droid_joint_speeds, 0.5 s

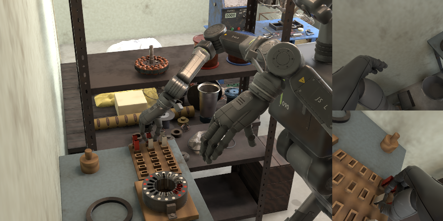R joints 49 82 -74 117 39 -46 61, 410 -386 61, 1 0 -100, 100 -9 1, 10, tips 15 29 124, 15 65 126, 7 43 74, -10 40 66, -21 39 59. L joints 105 55 -62 113 82 -103 54, 423 238 432, 0 0 -100, -100 0 0, 96, tips 15 12 123, 21 -106 124, 4 -106 125, -13 -107 122, -28 -104 102. Torso joints 349. Camera 806 901 964, -29 -81 -50, -94 34 0

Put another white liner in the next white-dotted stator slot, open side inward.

[-0.01, -0.01, 0.00, -0.01, -0.01, 0.01, 0.01, 1.00, 0.000, 0.018, -0.004, 0.001, -0.021, -0.006, 0.002, 0.000, -0.005, 0.000, 0.000, -0.006, 0.001, 0.000, -0.005, 0.00, 0.00, 0.00, 0.00, 0.00, 0.00, 0.00, 0.00, 0.000, 0.000, 0.000, 0.000, 0.000, 0.000, 0.000, 0.000, 0.000, 0.000, 0.000, 0.000, 0.000, 0.000, 0.000, 0.000]
